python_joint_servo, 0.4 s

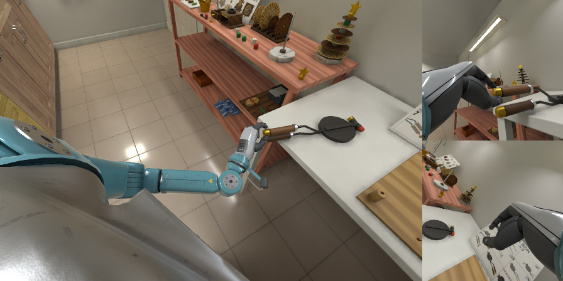R joints 51 24 -8 111 30 -80 8, 624 -240 290, 49 11 -87, 84 19 50, 12, tips 15 28 124, 15 67 126, 6 44 74. L joints 22 25 -55 97 -78 -63 133, 555 139 67, 91 -18 -36, -40 -51 -76, 13, tips 15 -28 124, 15 -66 126, 6 -45 63. Torso joints 274. Base. Head 38 52. Camera 140 46 521, 48 38 -79, 62 -79 0
right.servo_j([0.895, 0.422, -0.134, 1.941, 0.529, -1.398, 0.147])
right.gripper.move(0.012)
right.move_thumb(0.015, 0.028, 0.124)
right.move_index(0.015, 0.067, 0.126)
right.move_middle(0.006, 0.044, 0.074)
left.servo_j([0.386, 0.429, -0.957, 1.697, -1.369, -1.105, 2.328])
left.gripper.move(0.013)
left.move_thumb(0.015, -0.028, 0.124)
left.move_index(0.015, -0.066, 0.126)
left.move_middle(0.006, -0.045, 0.063)
torso.move(0.274)
base.move(0.000, 0.000, 0.000)
head.move(0.663, 0.915)

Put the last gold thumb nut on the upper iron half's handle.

right.servo_j([0.898, 0.422, -0.134, 1.941, 0.529, -1.400, 0.147])
right.move_thumb(0.015, 0.028, 0.125)
right.move_index(0.016, 0.067, 0.126)
left.servo_j([0.395, 0.454, -0.689, 2.020, -0.333, -1.162, 2.122])
left.gripper.move(0.021)
left.move_thumb(0.016, -0.021, 0.124)
left.move_index(0.015, -0.071, 0.126)
left.move_middle(0.006, -0.043, 0.071)
head.move(0.664, 0.915)
